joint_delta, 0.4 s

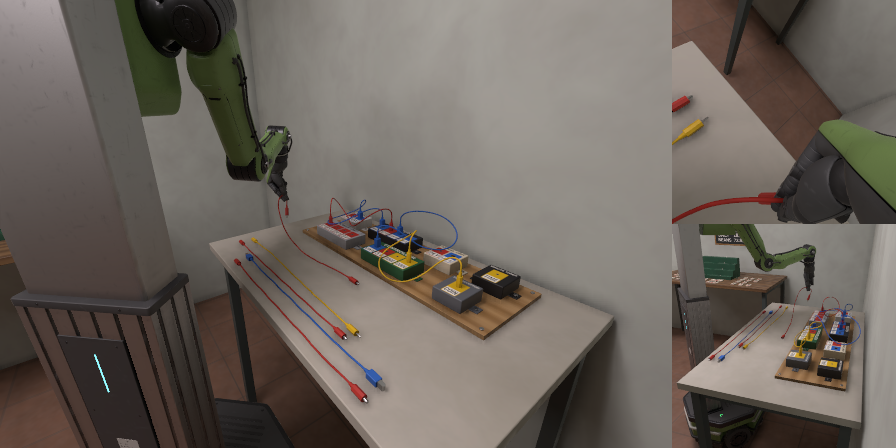R joints 26 -5 78 -94 -55, 536 -138 940, -18 -44 -88, 53 71 -46, 0, tips 8 45 124, 18 48 125, 6 45 63, -10 43 56. Torso joints 867. Base. Camera -542 -494 1258, 92 14 -36, 14 -99 -2

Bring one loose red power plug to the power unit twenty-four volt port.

R599490230524440500t508513496i502489495m500500499r500499500 B500500500
